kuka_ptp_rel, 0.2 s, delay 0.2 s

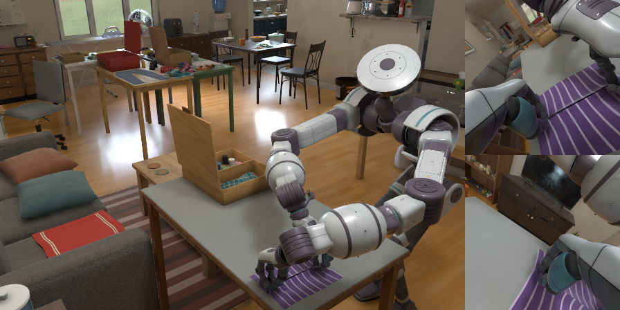R joints 119 -5 -86 62 104 -61 -42, 738 361 20, 0 0 -100, -21 98 0, 0, tips 22 54 150, 29 73 153, 6 70 153. L joints 121 43 -86 48 123 -77 -79, 922 389 20, 1 0 -100, -20 98 0, 0, tips 22 -53 151, 30 -69 154, 6 -68 152. Torso joints 262. Base. Camera 1440 1294 915, -36 -84 -40, -91 41 -3

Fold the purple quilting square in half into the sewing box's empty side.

R: PTP_REL {A1 0.34, A2 0.05, A3 0.36, A4 0.12, A5 0.04, A6 -0.41, A7 0.23}
R: GRIP(0.5)
L: PTP_REL {A1 0.40, A2 0.01, A3 0.24, A4 0.08, A5 -0.22, A6 -0.44, A7 0.41}
